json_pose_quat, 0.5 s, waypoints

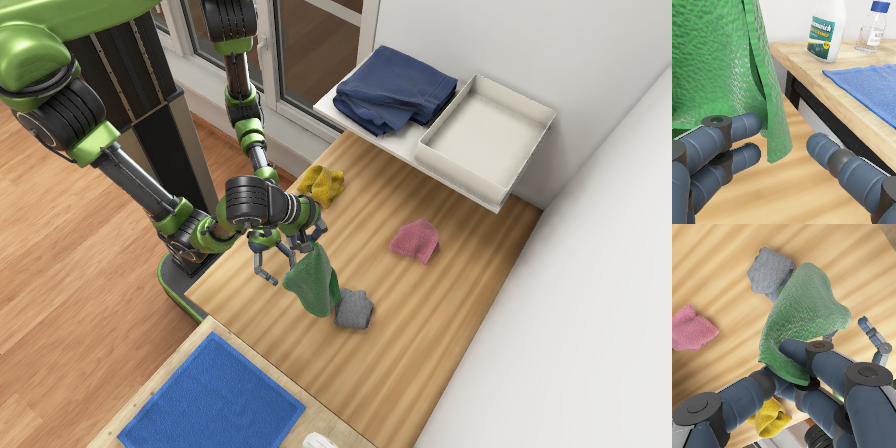R 567 -33 407, 13 16 -98, -48 -85 -21, 0, tips 0 1 142, 12 5 148, -12 -5 144. L 499 -69 180, 90 -35 -26, -37 -93 0, 30, tips 0 24 145, 12 -23 146, -12 -23 146. Base. Camera 870 -376 1241, -30 43 -85, 77 64 5
{"right": {"position": [0.567, -0.033, 0.407], "rotation": [0.097, -0.961, 0.254, -0.044], "gripper": 0.000, "thumb": [0.000, 0.001, 0.142], "index": [0.012, 0.005, 0.148], "middle": [-0.012, -0.005, 0.144]}, "left": {"position": [0.499, -0.069, 0.180], "rotation": [0.113, 0.779, -0.148, 0.599], "gripper": 0.030, "thumb": [0.000, 0.024, 0.145], "index": [0.012, -0.023, 0.146], "middle": [-0.012, -0.023, 0.146]}, "base": [0.000, 0.000, 0.000]}

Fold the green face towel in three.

{"right": {"thumb": [0.000, 0.024, 0.126], "index": [0.012, -0.021, 0.132], "middle": [-0.012, -0.023, 0.132]}, "left": {"position": [0.499, -0.069, 0.181], "gripper": 0.018, "thumb": [0.000, 0.016, 0.145], "index": [0.012, -0.017, 0.146], "middle": [-0.012, -0.017, 0.146]}}
